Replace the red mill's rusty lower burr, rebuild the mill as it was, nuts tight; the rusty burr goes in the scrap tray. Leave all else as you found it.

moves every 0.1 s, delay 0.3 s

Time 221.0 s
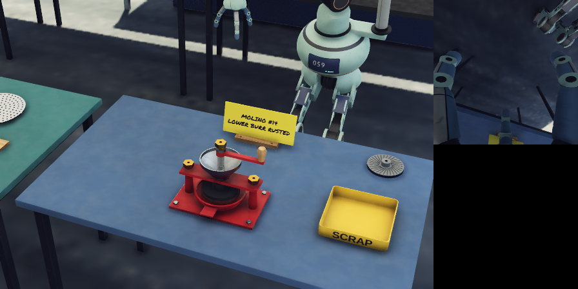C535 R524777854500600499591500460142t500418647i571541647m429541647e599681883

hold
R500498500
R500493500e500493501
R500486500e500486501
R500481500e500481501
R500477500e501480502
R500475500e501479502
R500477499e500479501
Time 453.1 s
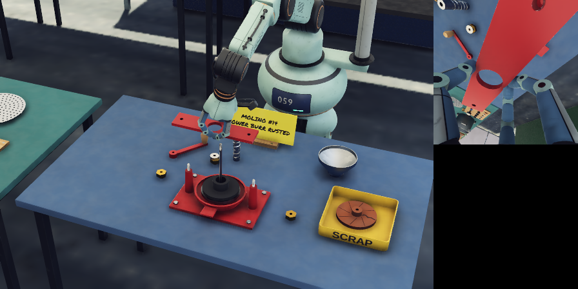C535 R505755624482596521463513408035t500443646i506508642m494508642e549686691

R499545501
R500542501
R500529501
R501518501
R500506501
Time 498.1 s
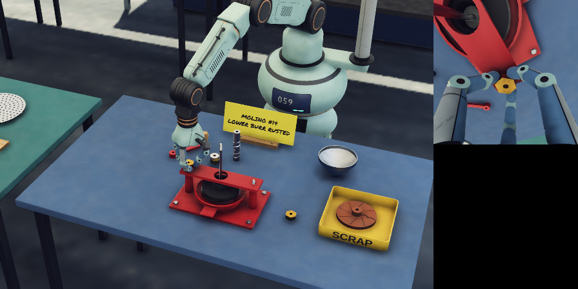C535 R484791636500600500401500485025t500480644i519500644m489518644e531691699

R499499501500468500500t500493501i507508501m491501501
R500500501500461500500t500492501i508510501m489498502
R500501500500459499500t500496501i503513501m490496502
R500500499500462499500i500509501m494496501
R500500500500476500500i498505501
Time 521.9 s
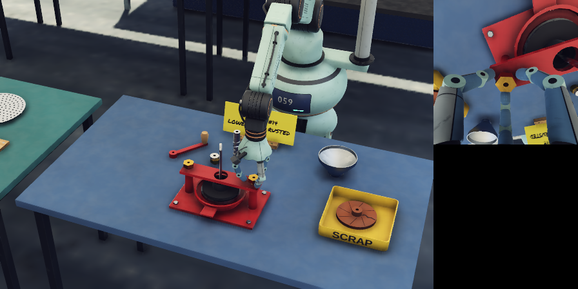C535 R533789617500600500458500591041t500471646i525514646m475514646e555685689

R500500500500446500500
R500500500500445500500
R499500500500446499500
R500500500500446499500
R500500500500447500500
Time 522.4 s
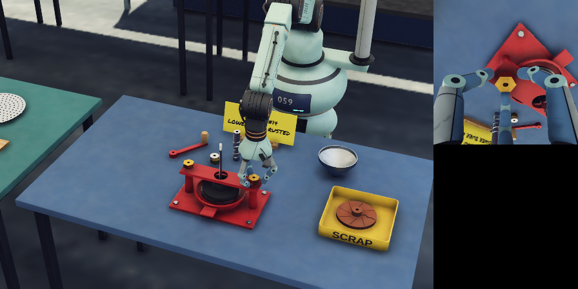C535 R533789617500600500401500511043t500470647i526515646m474514646e555685690

R500500500500446500500
R500500500500445500500
R500500500500446500500
R500499500501447500500
R500500500501446500500
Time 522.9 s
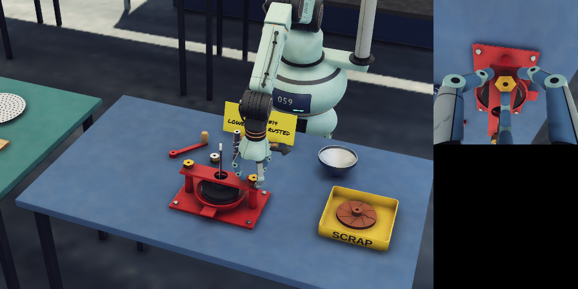C535 R533789617500600500437500422043t500470647i526515646m474514646e555685690

R500500499500446499500
R500500500500446499500
R500500500500446500500
R500500500500445500500
R500500500500445500500
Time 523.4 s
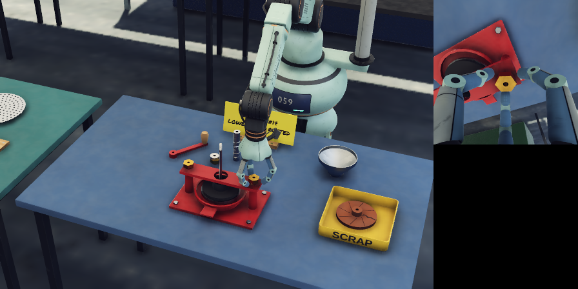C535 R533789617500600500533500406043t500470647i526515646m474514646e555685690

R500500500500447500500
R500500500500446500500
R500500500500446500500
R500500500500447500500
R500500500500447500500
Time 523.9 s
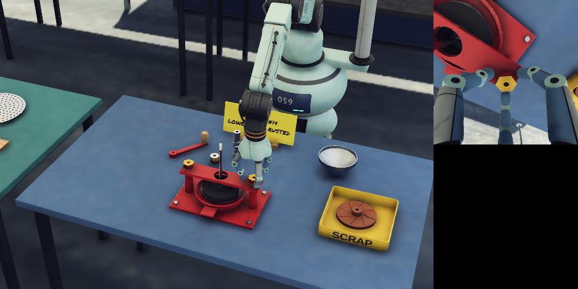C535 R533789617500600500598500478043t500470647i526515646m474514646e555685690

R500500500500445500500
R500500500500450500500
R500500500500469500500
hold
hold
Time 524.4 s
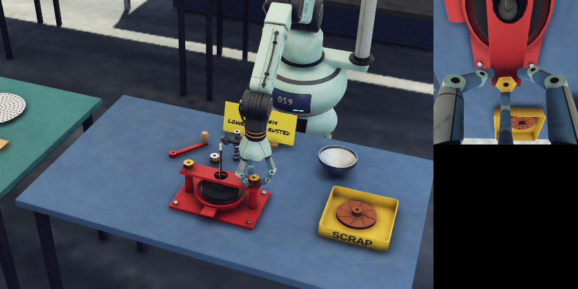C535 R533789617500600500569500572043t500470647i526515646m474514646e555685690

hold
hold
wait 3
R500501500501502500500t500512500i490495500m510495500
R500501500501505500500
R500500500500514500500t500511500i490495500m510495500
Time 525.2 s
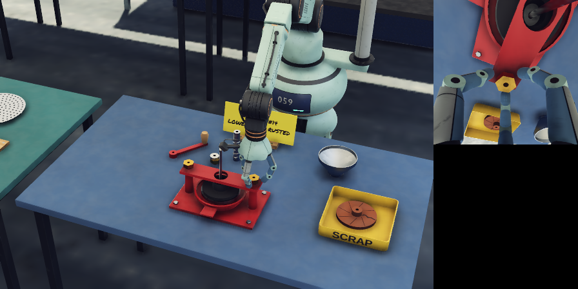C535 R533789617500600500548501588043t500470647i526515646m474514646e555685690

R500500500500525500500t500501499i499499500m500500499
R500500501500538500500t500506497i494497497m506495497
R500501501500548500500t500511494i487494493m513492493
R500500500500553500500t500514494i484492492m516490492
R500500500500554501500t500515494i484492492m517491492
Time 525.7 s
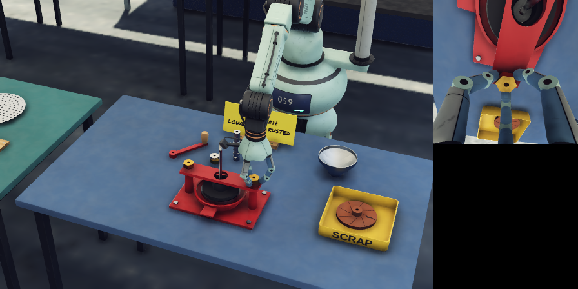C535 R533789617500600500565500576029t500479648i520511647m480512648e555685689

R500500500500554501500t500514494m516491492
R500499500500553500500
R500499500500554500500i483492492
R501500500500554501500
R501500500500555501500
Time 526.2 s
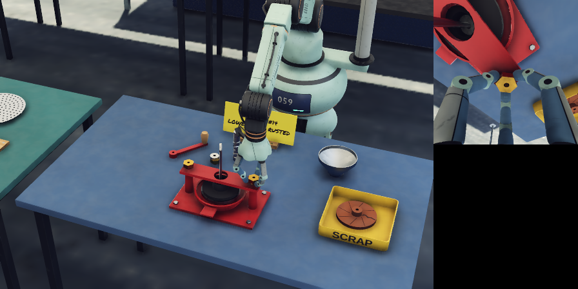C535 R533790617500600500599500490027t500480647i519510646m481511646e555685689

R500500500499553500500
R500500499499554500500
R500499499500554500500
R500499499500555500500
R500500499500554501500
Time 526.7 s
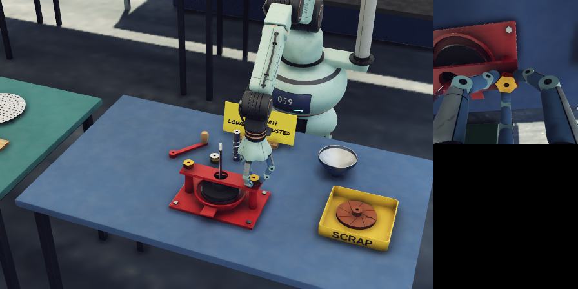C535 R533790617500600500544500410027t500480647i519511646m481511646e555685690

R500500499500554501500
R500499499500554500500
R499499499500555500500
R499500499500554501500
R499500499500553501500
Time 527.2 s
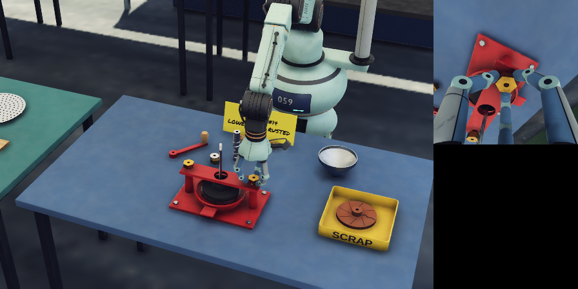C535 R533790617500600500448500415027t500480647i519510646m481511646e555685689

R499500499499554501500
R499500500500554501500
R499499500500554500500
R498500500500553500500
R499500500500554501500
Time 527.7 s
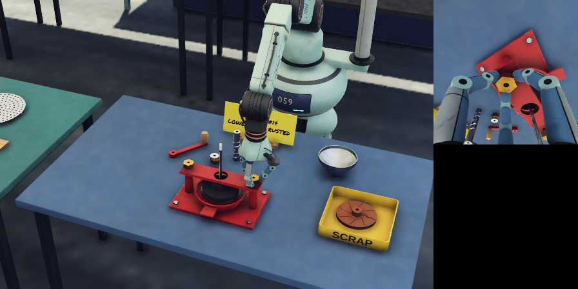C535 R533790617500600500400500500027t500480647i519510646m481510646e555685689

R499499500500555501500
R499500500500554501500
R499500501500554500500
R499499501500550500500
R499500501500531500500
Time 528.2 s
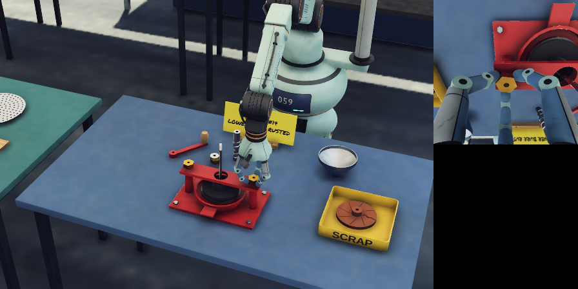C535 R533790617500600500447500585027t500480647i519511646m481511646e555685689

hold
R499499501500502500500
hold
hold
R500500501500497500500t500510496i488493494m512494495
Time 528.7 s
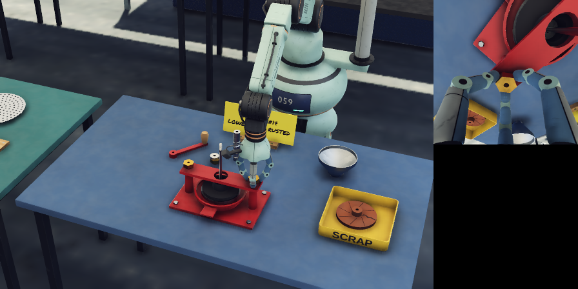C535 R533790617500600500513500599027t500480647i519511646m481510646e555685689

R500500501500494500500t500504498i496498498m504498498
R500499501501485500500t500499500i501500500m499501500
R500500501501475500500t500497500i503501500m498502500
R500500500500462500500t500496500i505502500m497503500
R500500500500451500500t500491500i508504500m494505500
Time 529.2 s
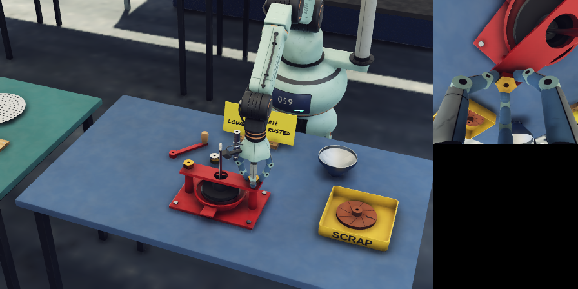C535 R533790617500600500510500600027t500479647i519511646m480510647e555685689

R500500500500447500500t500493500i506503500m496504500
R500500500500446499500i503502500
R500500500500446499500t500499500m500501500
R499500500500446500500
R500500500500446500500t500501500
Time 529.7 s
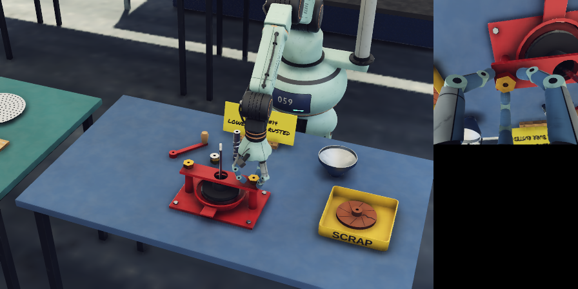C535 R533790617500600500440500580043t500470647i526514646m474514647e555685689

R500500500500446499500
R500500500500446499500
R500500500500446500500
R500500500500447500500
R500500500500447500500
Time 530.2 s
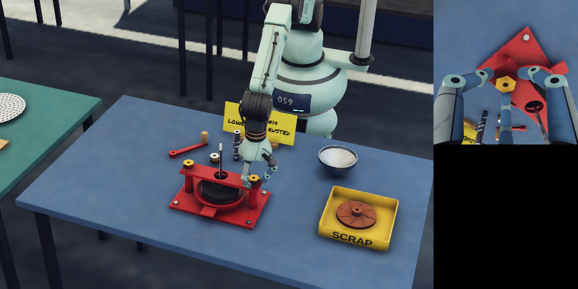C535 R533790617500600500400500491044t500470647i526515646m474515647e555685689

R500500500500446500500
R500499500501445499500
R500500500501445499500
R500500500500446500500
R500500500500446500500
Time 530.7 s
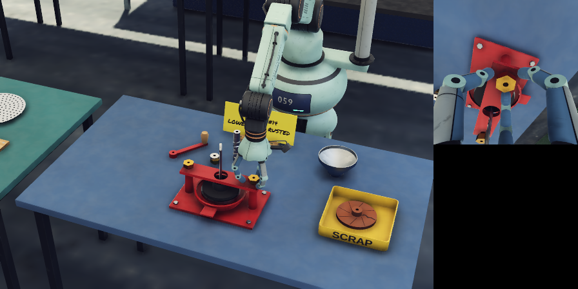C535 R533790617500600500454499411044t500470647i526515646m474515647e555685690

R500500500500447500500
R500500500500447499500
R500500500500446499500
R500500500500446500500
R500500500500445500500
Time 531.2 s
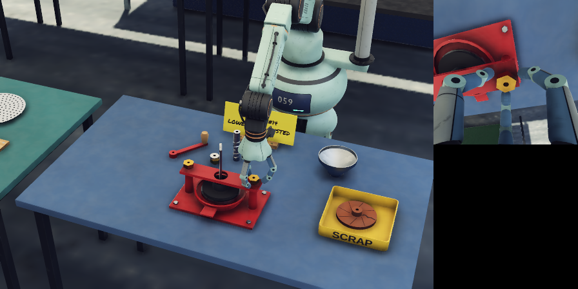C535 R533790617500600500551500414044t500470647i526515646m474515647e555685689

R500500500500446500500
R500500500500446500500
R500500500500446500500
R500500500500446500500
R500500500500446500500
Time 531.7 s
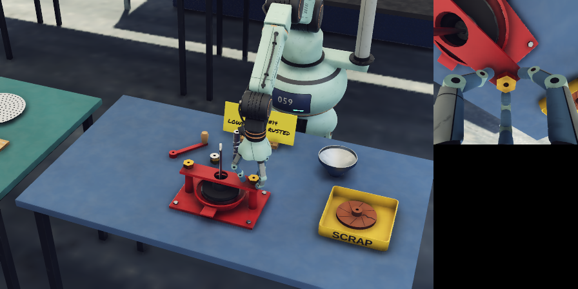C535 R533790617500600500600500498044t500470647i526515646m474515647e555685689

R500500500500449499500
R500500500500468499500
R500500500500489500500
hold
hold
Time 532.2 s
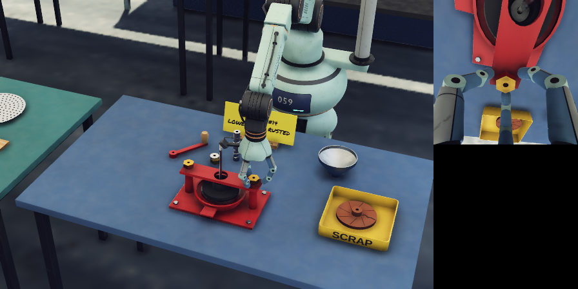C535 R533790617500600500556500583044t500470647i526515646m474515647e555685689

R500500500500503500500t500507500i495497500m505496500
R500500500500506500500t500513500i490494500m511493500
R500500499500514500500i490494500
R500500499500525500500t500506500i496498500m505497500
R500500500500538500500t500504498i497499499m504497498
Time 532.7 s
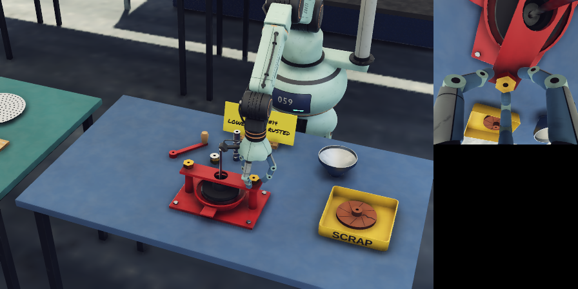C535 R533790617500600500548500587042t500471647i526515646m475515647e555685689

R500501501500548501500t500509495i490495495m510492494
R500501500500553501500t500514493i484491492m516488491
R500500500500554500500t500515493i482491491m517487490
R500500500500554500500
R500500500500555500500
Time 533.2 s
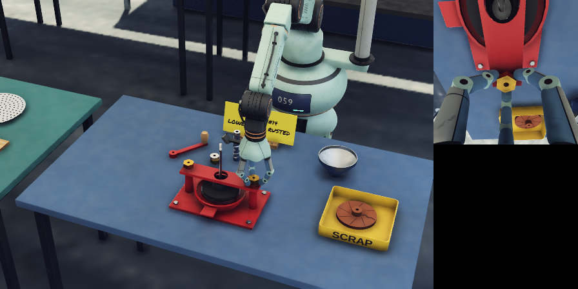C535 R533790617500600500587500549029t500479647i520511647m481512647e555685689

R500500500500555500500
R500500500500554500500
R500500500500554501500
R500500500500555501500
R500500500500554500500
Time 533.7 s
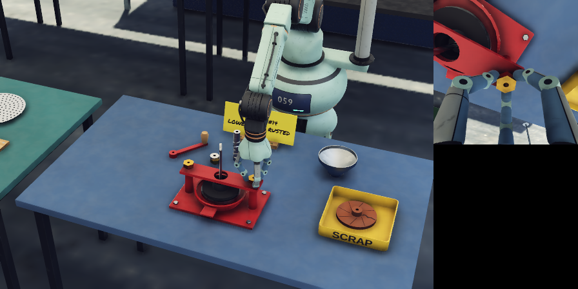C535 R533790617500600500587500452027t500480647i519511646m482512647e555685689

R500500500500554500500
R500500499500554500500
R500500499500554500500
R499500500500554501500
R499500500500554501500i484491492m515487491
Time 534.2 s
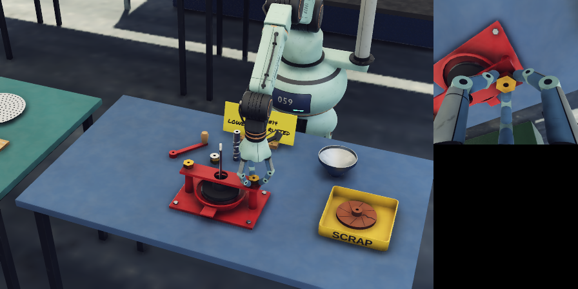C535 R533790617500600500505500400027t500480647i519511646m482512647e555685689

R500500500500554501500
R499500500499554500500
R499500500499554500500
R500500500500554501500
R500500500500554501500
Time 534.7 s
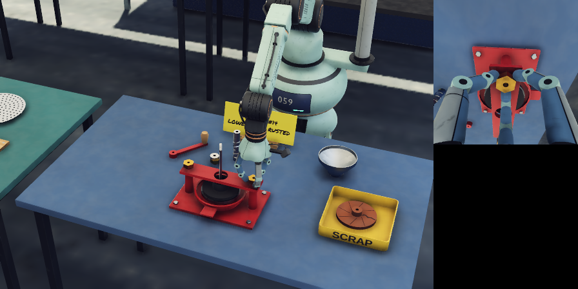C535 R533790617500600500418500442027t500479647i519511646m482511647e555685689

R499500500500554500500
R499500500500554500500
R500500500500554501500
R500500500500554501500
R500500500500554500500
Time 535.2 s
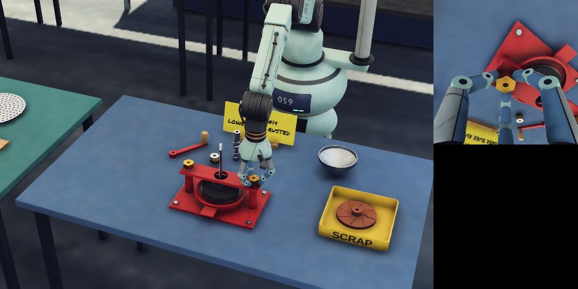C535 R533790617500600500408500539027t500479647i519511646m481511647e555685689

R500500500500555500500
R500500500500551501500
R500499500500532501500
hold
Ri485490492m516487491
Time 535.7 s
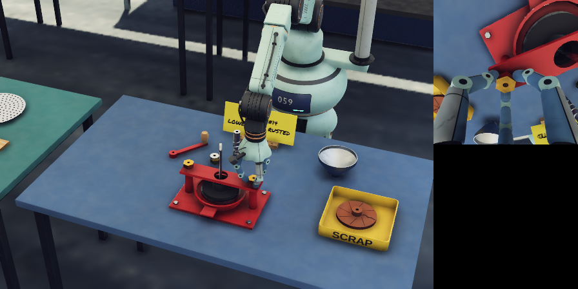C535 R533790617500600500485500599027t500479647i518511646m481511647e555685689

hold
hold
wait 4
R500499500500498500500t500508497i493494496m508493496
R500499500500495500500t500499500i499500500m501500500
R500499500500486500500t500498500i502501500m498501500
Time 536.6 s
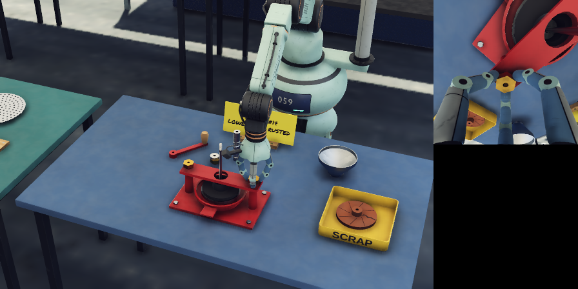C535 R533790617500600500512500599027t500479647i519511646m481511647e555685689

R500499500500475500500t500496500i504502500m497502500
R500500500500461499500t500491499i508503499m493504499
R500500500501451499500
R500500500500446500500t500495499i504502500m496503499
R500500500500445500500t500499500m499501500
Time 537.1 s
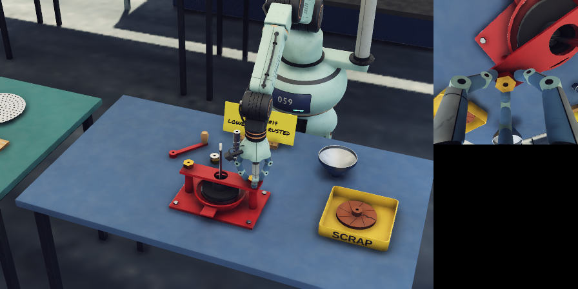C535 R533790617500600500492500600032t500476647i521513647m479512647e555685689

R500500500500444500500t500501500
R500500500500445499500
R500500500500446499500
R500500500500446500500
R500500500500445500500
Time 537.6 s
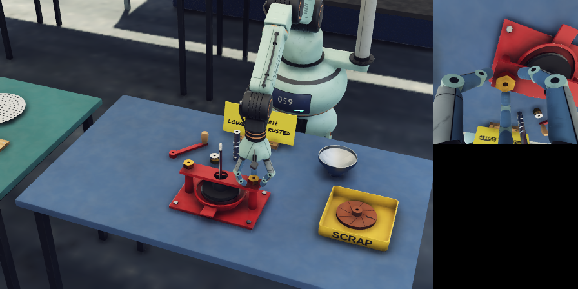C535 R533790617500600500412500547045t500469646i526515646m474515647e555685689

R500500500500444500500
R499500500500446500500
R500500500501445499500
R500500500501446499500
R500500500500445500500
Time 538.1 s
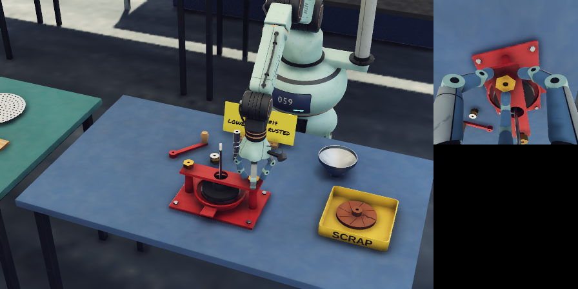C535 R533790617500600500414500449045t500470646i526515646m474515647e555685690

R500500500500445500500
R500500500500444500500
R500500500500445499500
R500500500500445499500
R500500500500445500500
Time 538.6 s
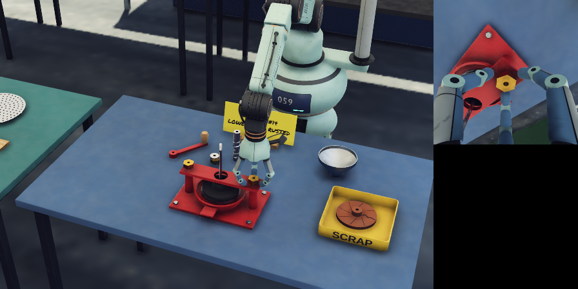C535 R533790617500600500499500400045t500470646i526515646m474515647e555685689

R500500500500445500500
R500500499500446500500
R500500500500445500500
R500500500500445500500
R500500500500445500500
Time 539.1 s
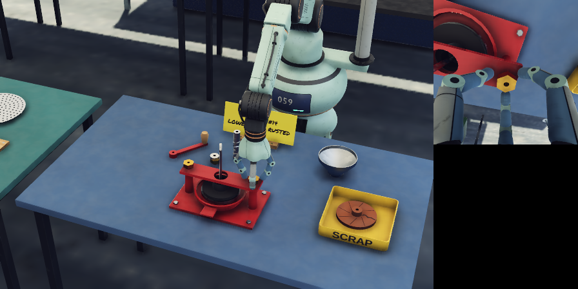C535 R533790617500600500586500449045t500470646i526515646m474515647e555685689

R500500500500445500500
R500500500500448500500
R500500500500468500500
hold
hold
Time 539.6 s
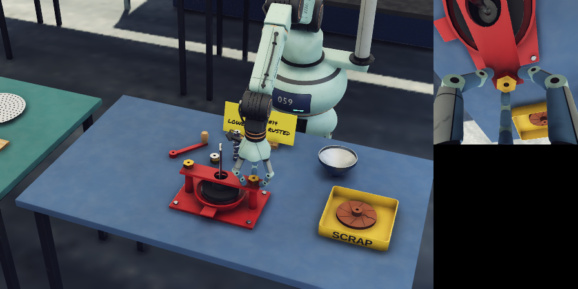C535 R533790617500600500588500548045t500470646i526515646m474515647e555685689

R500500500500500500500
hold
Rt500505500i495497500m505497500
Rt500512500i490494500m511494500
Ri490494500
Rt500503500i498499500m502499500
Rt500506496i489494494m512493493
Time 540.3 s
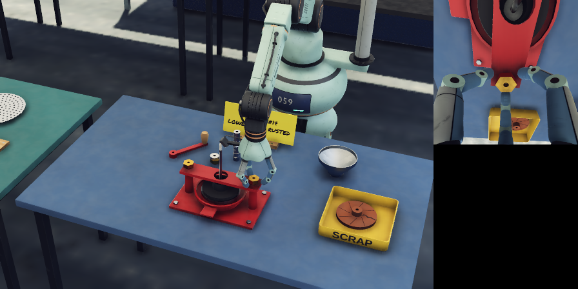C535 R533790617500600500571500571043t500471646i526515646m474515647e555685689

Rt500518490i475486484m526485483
Rt500528482i464480472m536479471
hold
R500499500500501500500t500526484i466482474m534480473
R500499500500506500500
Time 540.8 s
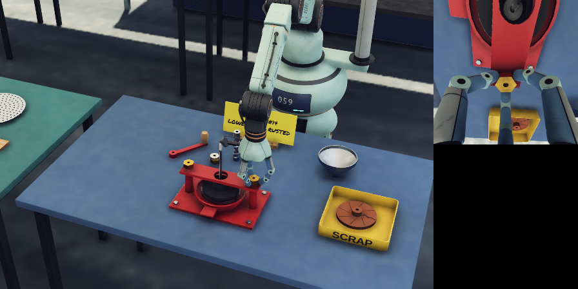C535 R533790617500600500571500570027t500479646i519511646m481511646e555685689

R500498500500514500500
R500498500500529500500
R500499500500543500500
R500499500500550501500
R500499499500551501500
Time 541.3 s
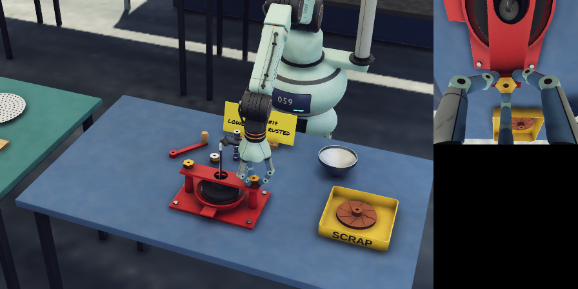C535 R533790617500600500578500563025t500481645i519509645m481511646e555685689

R500499499500551501500
R500498499500551500500
R500498499500551500500t500525485i465484474m533478473
R500499499500551501500
R500499499500551501500
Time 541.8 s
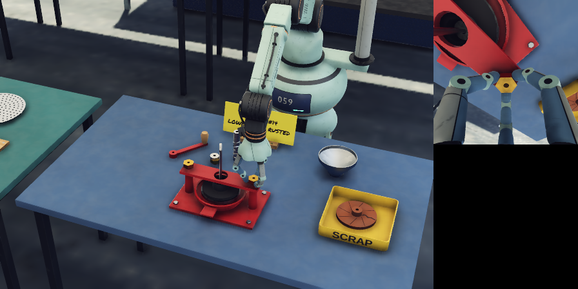C535 R533790617500600500598500480025t500481645i519509645m482511645e555685689

R499498499500550501500
R499499499500551500500
R499499499499551500500
R499498499500551501500i465485475
R499498499500549501500
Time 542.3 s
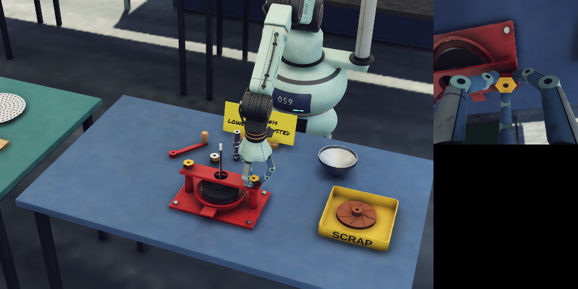C535 R533790617500600501540500408025t500480645i519509645m481511645e555685689

R499499499500544500500i463487474m531477474
R500499500500536500500
R501499500500532501500m527475475
R501499499500532501500
R500499499500532500500m525472475
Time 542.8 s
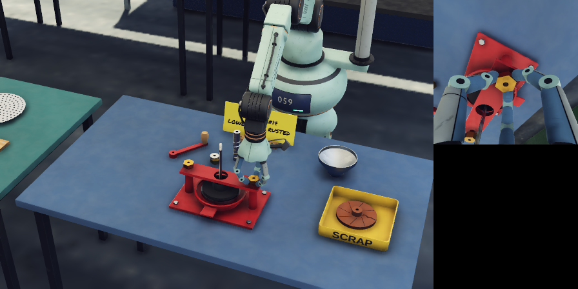C535 R532790617500600500453500412025t500479645i520508645m486513645e555686689

R500499499499530500500
R500499499499520501500i462490474m524470475
hold
R500498499500502500500m524469475
hold
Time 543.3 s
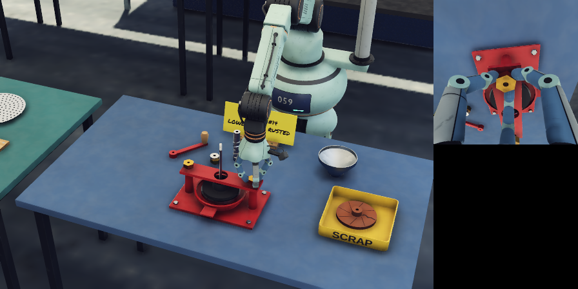C535 R533790617500600500413500451026t500479645i520507645m487515645e555685689

Rt501527484i463490475m524468474
R500499499500503500500
R500499499500514500500
R501498500500524501500
R501499500500518501500t501528484i465489476m524468474
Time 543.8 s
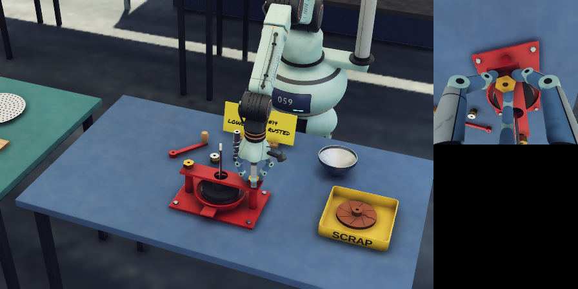C535 R533790617500600500410500457025t500479645i519509645m485513645e555685689

R501499500500508500500
hold
Rt501528484m523467473
R501499499500504500500
R501499499500514500500
